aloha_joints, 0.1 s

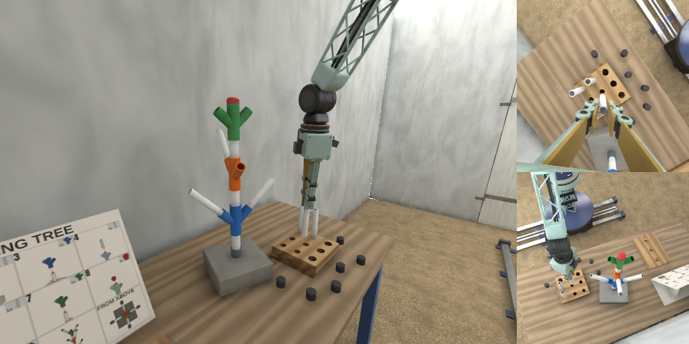R joints 13 55 90 -1 32 -58, 887 -197 219, 4 -2 -100, -72 69 -4, 20. Torso joints 157. Camera 511 494 534, 63 -73 -27, -75 -66 1
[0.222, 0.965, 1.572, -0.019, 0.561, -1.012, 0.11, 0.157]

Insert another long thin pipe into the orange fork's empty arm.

[0.168, 0.873, 1.688, -0.117, 0.453, -0.924, 0.00, 0.157]
